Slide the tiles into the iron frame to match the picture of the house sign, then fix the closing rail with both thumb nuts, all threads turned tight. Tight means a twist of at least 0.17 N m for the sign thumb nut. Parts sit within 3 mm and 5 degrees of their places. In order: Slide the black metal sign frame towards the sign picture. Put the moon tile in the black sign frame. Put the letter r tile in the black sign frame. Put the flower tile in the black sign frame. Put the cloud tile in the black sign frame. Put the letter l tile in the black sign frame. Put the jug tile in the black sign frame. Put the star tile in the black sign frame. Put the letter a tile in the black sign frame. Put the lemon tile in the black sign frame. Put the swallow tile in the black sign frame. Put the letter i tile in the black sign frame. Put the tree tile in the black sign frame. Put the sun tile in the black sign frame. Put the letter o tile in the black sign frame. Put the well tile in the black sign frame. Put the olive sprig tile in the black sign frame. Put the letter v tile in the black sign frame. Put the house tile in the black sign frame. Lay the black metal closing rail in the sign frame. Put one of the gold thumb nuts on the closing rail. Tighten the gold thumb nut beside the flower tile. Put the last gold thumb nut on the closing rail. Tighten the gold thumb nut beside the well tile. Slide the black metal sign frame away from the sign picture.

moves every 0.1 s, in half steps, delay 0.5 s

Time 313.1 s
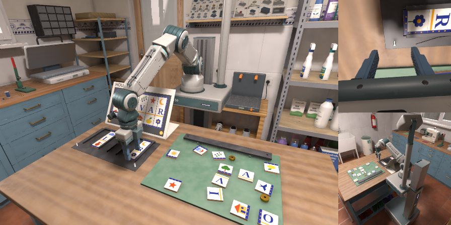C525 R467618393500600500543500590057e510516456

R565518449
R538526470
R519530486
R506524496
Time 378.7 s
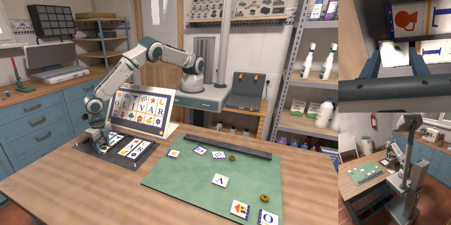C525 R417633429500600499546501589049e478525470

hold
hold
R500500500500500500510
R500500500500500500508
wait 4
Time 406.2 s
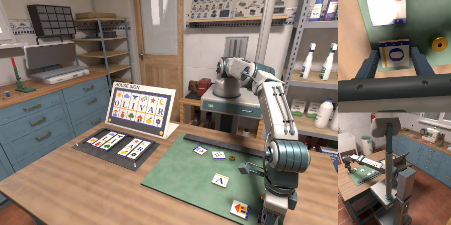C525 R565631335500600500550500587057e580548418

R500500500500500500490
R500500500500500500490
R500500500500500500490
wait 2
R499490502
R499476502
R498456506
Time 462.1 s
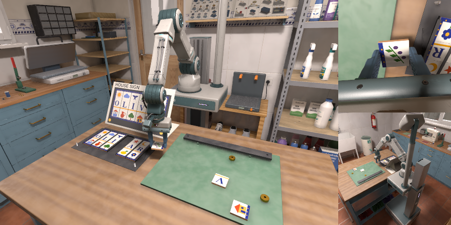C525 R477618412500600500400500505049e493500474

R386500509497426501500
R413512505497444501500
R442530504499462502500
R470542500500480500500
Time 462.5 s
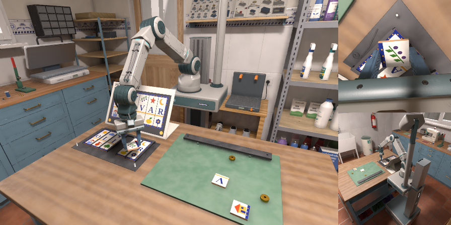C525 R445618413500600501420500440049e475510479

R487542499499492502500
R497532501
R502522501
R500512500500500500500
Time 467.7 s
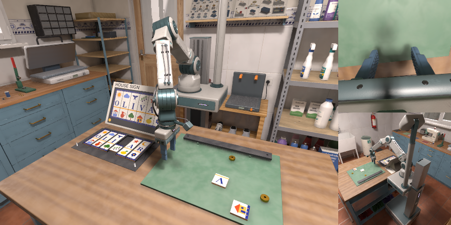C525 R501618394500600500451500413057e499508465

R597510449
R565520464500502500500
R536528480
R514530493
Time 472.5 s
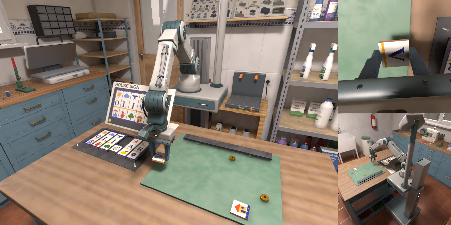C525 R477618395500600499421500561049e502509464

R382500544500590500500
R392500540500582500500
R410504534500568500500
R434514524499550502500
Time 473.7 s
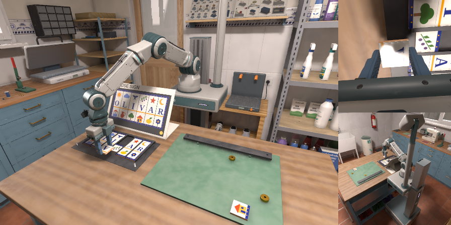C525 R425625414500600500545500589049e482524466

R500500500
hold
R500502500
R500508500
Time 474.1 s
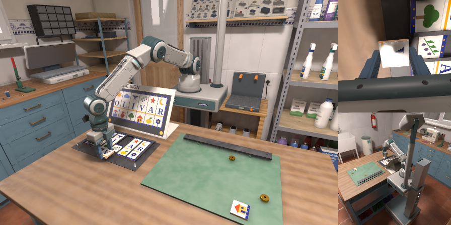C525 R425628414500600500545500589049e481525465

R499518502
R499524502
R501524503500502500500
R505514509
R510506517
R514502528
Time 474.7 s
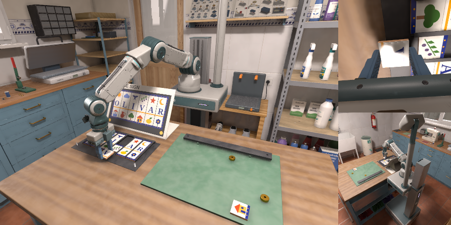C525 R425629414500600500545500589049e481526465

R520502536
R526502548
R529502555e504454521
R527502550
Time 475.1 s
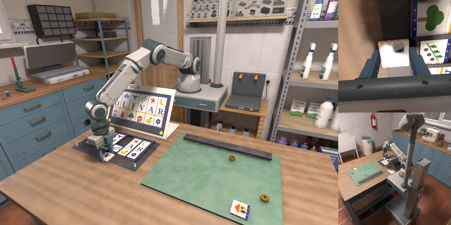C525 R425633415500600500546500589049e481526465

R521502539
R510502522
hold
R500502500
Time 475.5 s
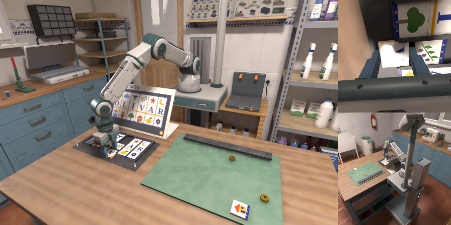C525 R429633423500600500546501589049e483518468

hold
hold
R500502500500500500510
R500502500500500500508
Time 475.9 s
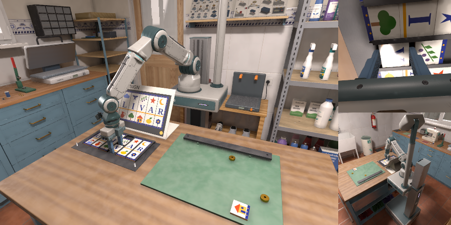C525 R433633430500600500546500589049e483514470

hold
hold
hold
hold
hold
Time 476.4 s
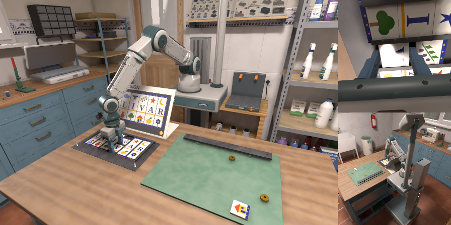C525 R433633430500600500546500589057e483514470

hold
R499492497
R499476497
R504448502500498500500
R513418505500494500500
R532400511500488500500
R558400518500480500500
R581408525500472500500
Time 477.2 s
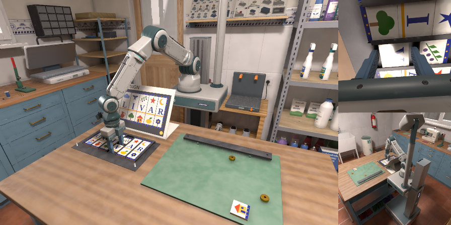C525 R433630429500600500546500589057e484513470

R594414529500466500500
R600416531502464501500
R602416532503462499500
R602416532501462498500
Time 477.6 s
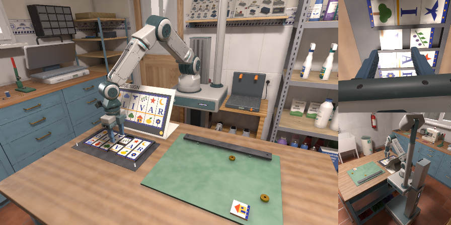C525 R441611432500600499536501593057e491500476

R601416533501464498500
R603416534501464498500
R604414532502464501500
R596420529502466501500
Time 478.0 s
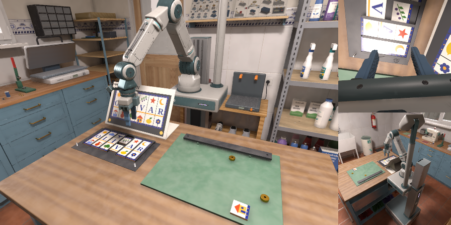C525 R458596438499600500515500599057e504482488

R582430526503470499500
R563448520501476498500
R543464511501484498500
R527480507501490498500
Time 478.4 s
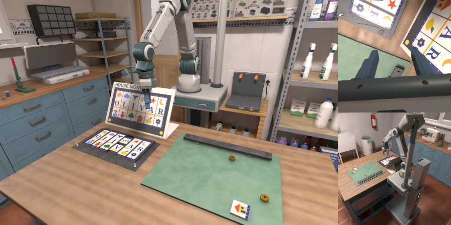C525 R481577445499600499487501599057e517470506

R514488502
R508494501
hold
hold
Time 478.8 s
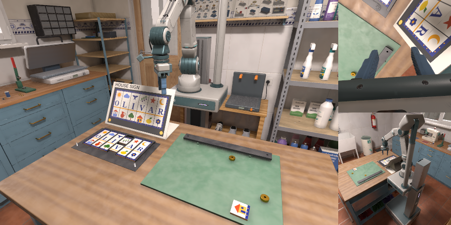C525 R492568449500600499473501596057e523466519

hold
B500500499
B498500494
B496500485
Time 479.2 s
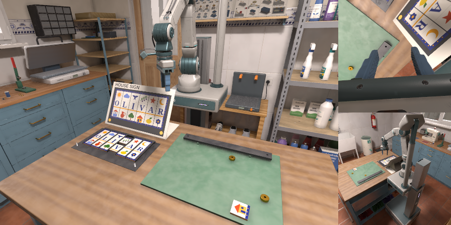C525 R494567450500600500471500596057e524465520

B492500472
R497500501 B489500460
B486501449
B484501440
R499500502 B481501432
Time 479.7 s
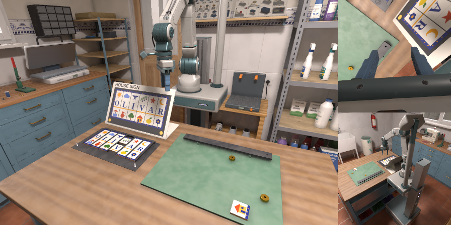C525 R493567451500600500473500596057e524465521

B479501426
B478502420
B477502415
B476502413
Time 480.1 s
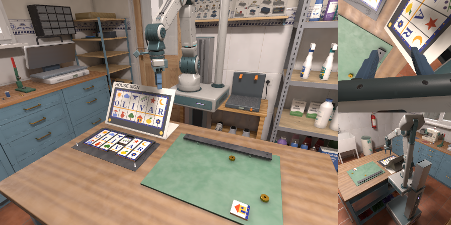C525 R482567462500600500486500599057e522465527

R499500502 B475502414
B476502415
B477502418
B479502422
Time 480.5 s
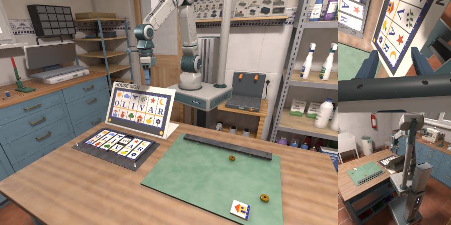C525 R467567487500600500510500599057e522465539

R501500498 B480502429
B482501437
B484501447
B487501456
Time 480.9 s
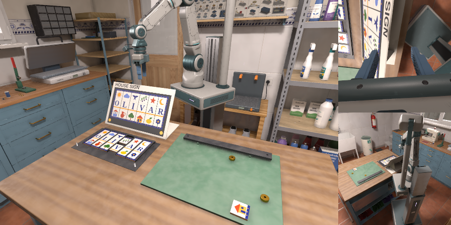C525 R459567510500600500531500595057e524465551

B490501465
R501500498 B494501477
B497501489
R500500496 B492501502
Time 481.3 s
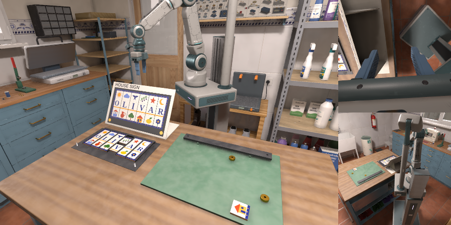C525 R457567533500600500549500587057e528465559

B479500514
B462500526
B452499535
B450499535
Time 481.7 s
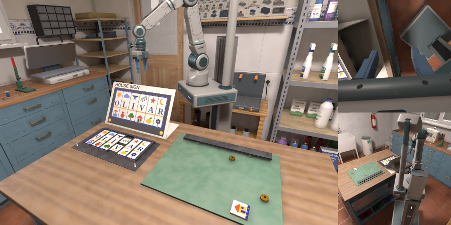C525 R457567540500600500554500584057e530465563

R500500500500498500500 B458499531
B473499520
B489500512
R494502500 B499500510
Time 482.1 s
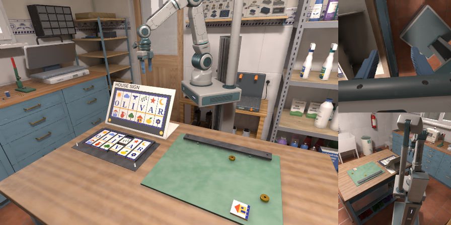C525 R471567537500600500550500587057e542465564

B502500516
B501500527
B499500540
R501500498 B498500550
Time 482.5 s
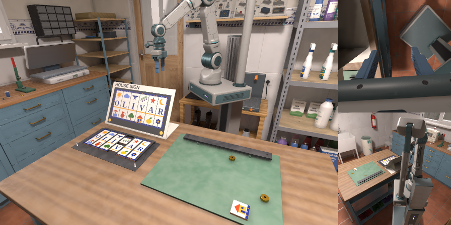C525 R486566534500600500543500590057e555465566

B499500560
B499500567
R501500498 B499500574
B498500580
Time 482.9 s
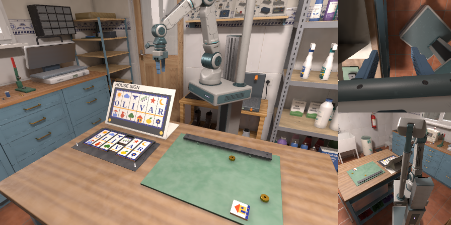C525 R489567526500600500535500594057e556465564

B498500585
B498500587
B499500588
B499500588
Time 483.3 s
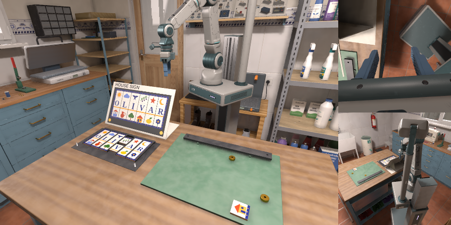C525 R500567511500600500520500598057e560465558

B498500586
B498500583
B498500578
B499500573
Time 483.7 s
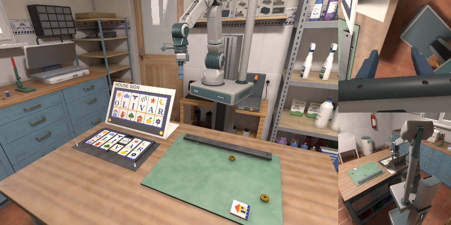C525 R522567490500600500493500600057e566465553

B499500565
B499500557
B498500547
R497500501 B499500537
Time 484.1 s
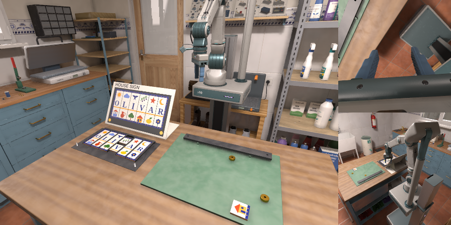C525 R545567478500600500471500596057e574465549

B499500527
B500500516
R497500501 B502500504
B511500494
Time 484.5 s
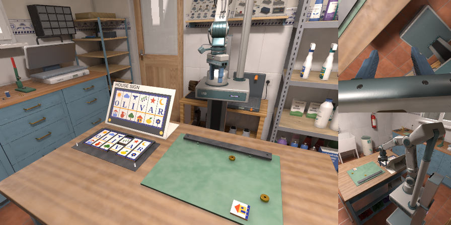C525 R561567473500600500457500590057e580465548

R498500499 B525500485
B540499476
B553498468
R497502497 B561498464
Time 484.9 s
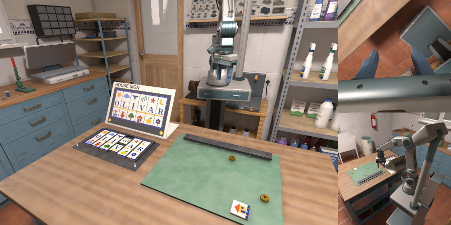C525 R565567473500600500453500588057e582465547

R496500498500502500500 B564498465
B563498466
B558498468
B549498473
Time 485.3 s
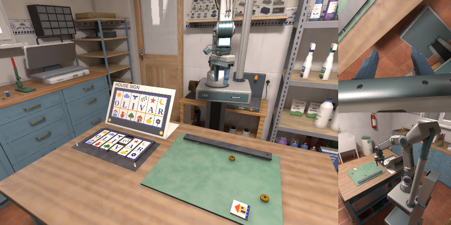C525 R555567461500600500458500591057e575465535

B535499481
R503498503 B520499490
R505498504
hold
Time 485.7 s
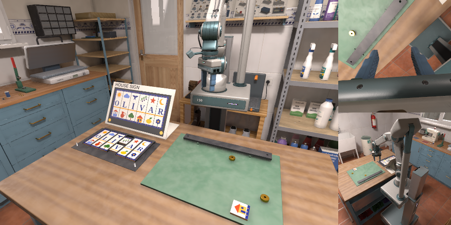C525 R535567440500600500467500595057e563465512

hold
hold
hold
hold
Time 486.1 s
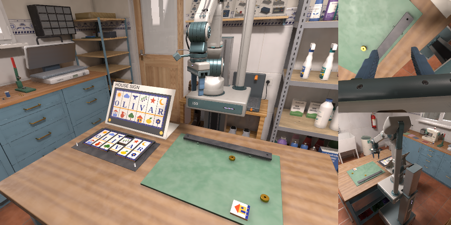C525 R527567433500600500471500596057e557465504

hold
R504508486500496500500 B500500500
R507518468500492500500
R513534438500486500500
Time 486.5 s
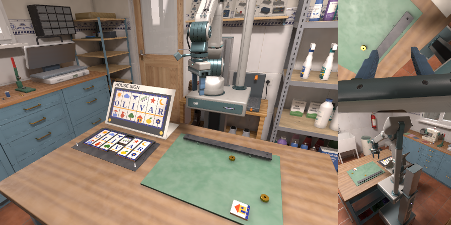C525 R528567433500600500471500596057e558465504

R518550414500480500500
R523560397500476500500
R525564387500474500500
R526566385500472500500
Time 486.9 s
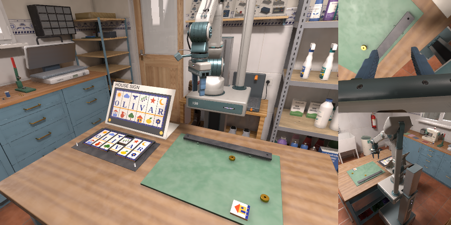C525 R528568431500600500468500595057e557466501

R526568385498472499500
R524566384498472499500
R524566384497472501500
R525566383497472501500
